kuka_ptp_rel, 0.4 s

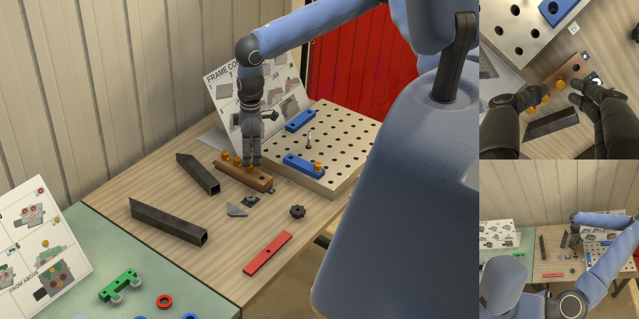R joints 96 48 -115 110 -69 -3 14, 691 -301 97, 0 1 -100, -72 70 1, 36, tips 0 -30 176, 15 29 178, -15 29 178. Torso joints 819. Base. Camera -215 821 1238, 50 -60 -63, -76 -64 0

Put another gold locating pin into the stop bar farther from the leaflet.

PTP_REL {A1 -1.85, A2 -0.94, A3 -1.32, A4 -1.40, A5 2.05, A6 -1.71, A7 -0.65}
GRIP(36.1)
SET_torso({t1 2.0})
